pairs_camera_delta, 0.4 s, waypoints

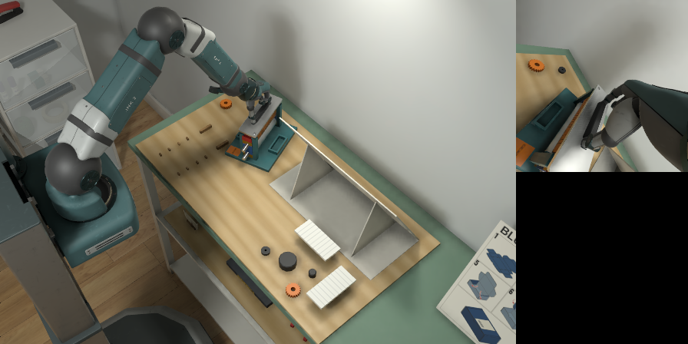R 10 -184 1818, 14 65 74, 52 -69 51, 51, tips 16 2 125, 16 90 125, 6 45 63. Base. Camera 1467, -2 -62 -78

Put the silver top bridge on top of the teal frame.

position x=+0 y=+7 z=+9 grip=-15 thumb thumb_x=+2 thumb_y=+34 thumb_z=-4 index index_x=+2 index_y=-35 index_z=-4 middle middle_x=+0 middle_y=+0 middle_z=+0 | base forward=+0 left=+0 turn_left=+0.0
